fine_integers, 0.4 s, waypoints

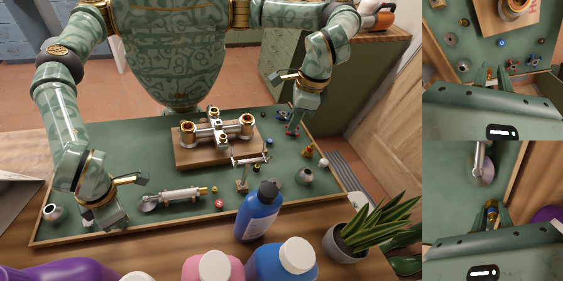R 669 -187 927, 0 1 -100, 90 44 0, 26. L 520 286 1032, -1 0 -100, -91 42 0, 22. Base. Camera 892 -19 1440, -63 13 -76, 17 98 3
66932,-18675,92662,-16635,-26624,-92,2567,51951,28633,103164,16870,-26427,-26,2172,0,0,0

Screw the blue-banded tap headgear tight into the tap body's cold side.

64325,-16184,96662,-14315,-27946,-88,0,52000,28613,103169,16872,-26426,-24,2172,24,16,-8
